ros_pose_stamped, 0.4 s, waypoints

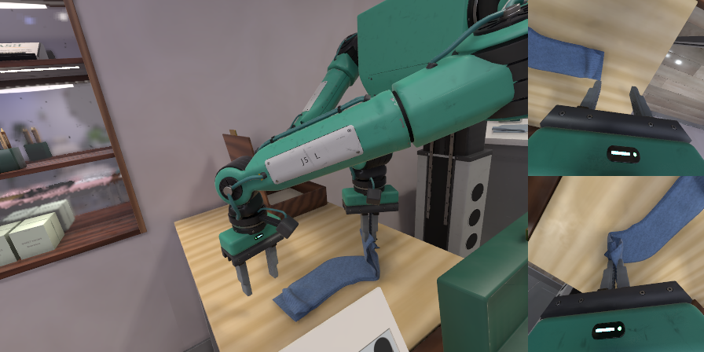R 413 146 96, 0 -1 -100, 87 -49 1, 5. L 700 154 108, -1 -1 -100, 97 25 -1, 54. Base. Camera 798 538 434, -32 -90 -29, -92 38 -14
right_pose: {position: {x: 0.4133, y: 0.1459, z: 0.0961}, orientation: {x: 0.863, y: 0.506, z: -0.002, w: 0.006}}
right_gripper: {position: 0.0048}
left_pose: {position: {x: 0.7001, y: 0.1545, z: 0.1080}, orientation: {x: -0.613, y: -0.790, z: 0.007, w: 0.001}}
left_gripper: {position: 0.0542}
base: {forward: 0.0000, left: 0.0000, turn_left: 0.000}

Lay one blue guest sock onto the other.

right_pose: {position: {x: 0.4711, y: 0.1257, z: 0.0680}, orientation: {x: 0.822, y: 0.570, z: -0.004, w: 0.007}}
right_gripper: {position: 0.0000}
left_pose: {position: {x: 0.7020, y: 0.1545, z: 0.1089}, orientation: {x: -0.613, y: -0.790, z: 0.006, w: 0.001}}
base: {forward: 0.0000, left: 0.0001, turn_left: 0.000}
